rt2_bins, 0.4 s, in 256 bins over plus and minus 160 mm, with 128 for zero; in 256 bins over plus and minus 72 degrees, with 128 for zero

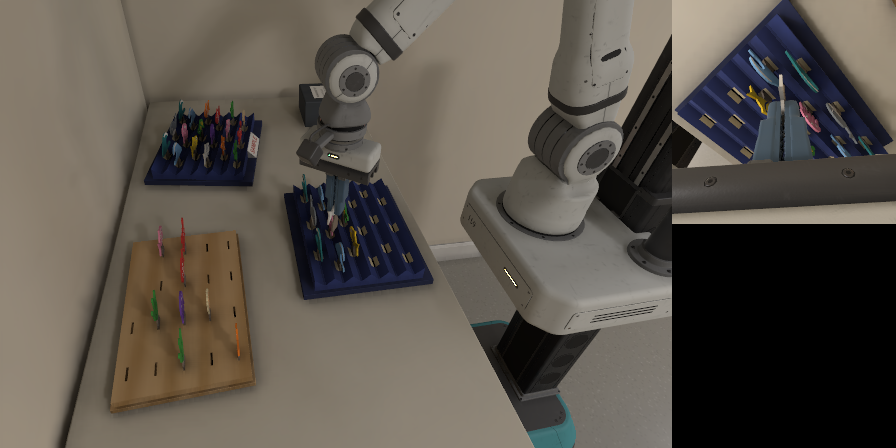R 477 16 152, 0 -1 -100, 80 -60 1, 1. Base. Camera 621 550 590, -20 -73 -65, -97 22 6

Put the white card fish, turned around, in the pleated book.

0 85 142 125 127 128 181 254 128 128 128
